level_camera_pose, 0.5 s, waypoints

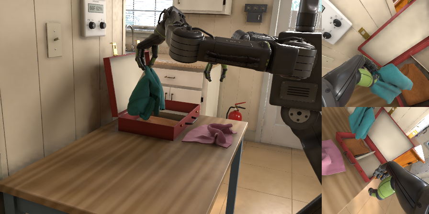R 275 261 1456, 0 100 0, -100 0 -4, 40, tips 15 20 124, 21 74 125, 4 74 125, -13 75 122, -27 76 109. L -45 184 1226, 0 100 -1, 93 0 -37, 0, tips 15 -43 122, 21 -58 125, 4 -56 125, -13 -52 122, -27 -54 109. Base. Camera 461, 1 27 96, 100 -4 0
R569565614500600500400500496040t500500500i500500500m500500500r500500500l500500500 L489546557500600499593500463000t500500500i500500500m500500500r500500500l500500500 B500500500

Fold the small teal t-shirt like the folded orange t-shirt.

Ri500499500m500499500 L479546545500600499593500463000t502489495i499510496m500504498
